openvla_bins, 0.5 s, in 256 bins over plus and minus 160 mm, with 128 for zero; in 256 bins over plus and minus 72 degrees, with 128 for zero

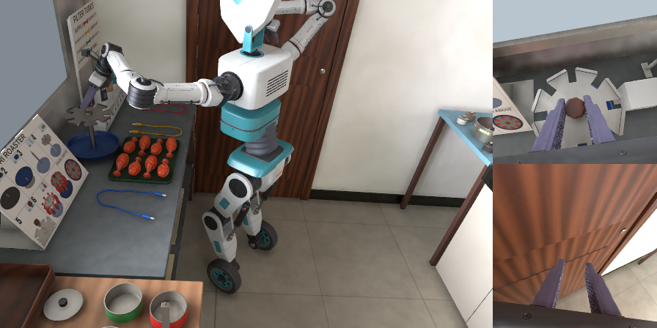R 140 -650 1965, 28 25 93, 86 37 -36, 36. L -650 -244 1519, -58 66 47, -1 -58 81, 32. Base. Camera 1793, 10 -81 -58

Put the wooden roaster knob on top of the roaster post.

128 128 128 128 128 128 71 128 128 129 128 128 128 103 128 128 128
